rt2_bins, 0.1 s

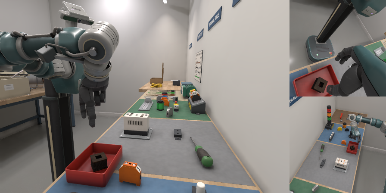R 427 -394 154, 0 0 -100, -72 69 0, 65, tips 15 7 125, 24 87 126, 6 86 125, -10 41 62, -22 40 56. Base. Camera 713 -770 302, -30 94 -19, 95 30 0

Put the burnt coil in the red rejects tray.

0 122 127 139 128 128 128 81 128 128 128 128 128 128 128 128 128 128 128 128 128 128 129 128 128 128
